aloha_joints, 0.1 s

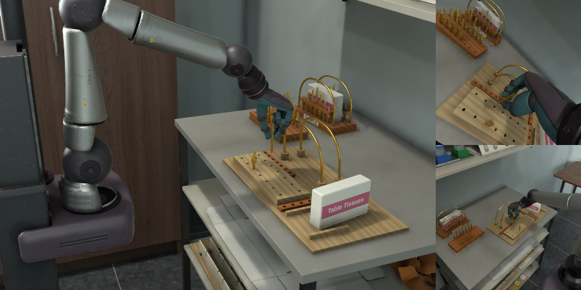R joints 1 4 -8 108 19 34 -30, 517 -26 114, 1 0 -100, 99 13 1, 4, tips 16 37 124, 24 57 126, 7 55 126, -10 40 59, -21 39 54. Torso joints 503. Base. Camera -50 -1226 668, 30 86 -41, 94 -33 0
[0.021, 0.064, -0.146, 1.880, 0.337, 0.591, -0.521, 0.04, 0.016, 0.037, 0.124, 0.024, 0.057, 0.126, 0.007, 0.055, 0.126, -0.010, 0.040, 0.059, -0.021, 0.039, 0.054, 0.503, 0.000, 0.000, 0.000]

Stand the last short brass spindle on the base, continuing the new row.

[-0.102, 0.087, -0.107, 1.771, 0.078, 0.632, -0.115, 0.00, 0.016, 0.048, 0.120, 0.023, 0.052, 0.124, 0.006, 0.050, 0.123, -0.010, 0.041, 0.058, -0.021, 0.040, 0.052, 0.503, 0.000, 0.000, 0.000]
